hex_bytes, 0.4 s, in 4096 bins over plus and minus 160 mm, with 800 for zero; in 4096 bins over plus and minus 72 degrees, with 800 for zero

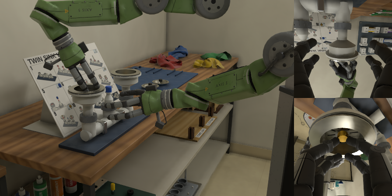R -177 296 1042, 45 88 11, -25 0 97, 12, tips 18 -14 147, 18 14 146, -18 11 147, -18 -10 147. L -89 346 1007, -94 21 28, -29 0 -96, 102, tips 18 59 147, 18 -59 147, -18 -59 146, -18 58 147. Base. Camera 492, 0 31 95, 100 0 0

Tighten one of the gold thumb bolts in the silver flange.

800800800800800800FFF7FF8557E580078D7D88007847D180087C7D1800800800800800800315800800800800800800800800800800800800800800800
